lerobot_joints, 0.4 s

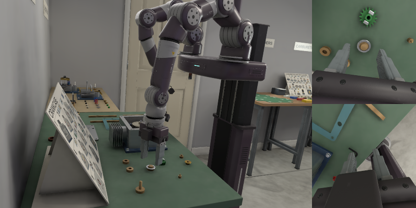R joints 0 44 56 107 0 -27 43, 228 -188 79, -1 0 -100, -68 -74 0, 38. L joints 15 56 46 68 -1 10 15, 414 282 46, 0 0 -100, -49 87 0, 58. Torso joints 903. Base. Camera 699 1017 426, -35 -91 -23, -94 34 8
{"right_j1.pos": -0.1, "right_j2.pos": 43.7, "right_j3.pos": 56.3, "right_j4.pos": 107.1, "right_j5.pos": -0.3, "right_j6.pos": -26.9, "right_j7.pos": 43.0, "right_grip.pos": 40, "left_j1.pos": 14.8, "left_j2.pos": 55.6, "left_j3.pos": 46.2, "left_j4.pos": 67.5, "left_j5.pos": -0.5, "left_j6.pos": 10.4, "left_j7.pos": 15.2, "left_grip.pos": 62, "t1.pos": 903.0, "forward.pos": 0.0, "left.pos": 0.0, "turn_left.pos": 0.0}

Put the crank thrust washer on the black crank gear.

{"right_j1.pos": -0.1, "right_j2.pos": 43.7, "right_j3.pos": 56.2, "right_j4.pos": 107.1, "right_j5.pos": -0.3, "right_j6.pos": -26.8, "right_j7.pos": 43.0, "right_grip.pos": 40, "left_j1.pos": 14.8, "left_j2.pos": 59.5, "left_j3.pos": 45.5, "left_j4.pos": 64.8, "left_j5.pos": -0.5, "left_j6.pos": 10.1, "left_j7.pos": 15.2, "left_grip.pos": 46, "t1.pos": 903.0, "forward.pos": -0.1, "left.pos": -0.1, "turn_left.pos": 0.0}
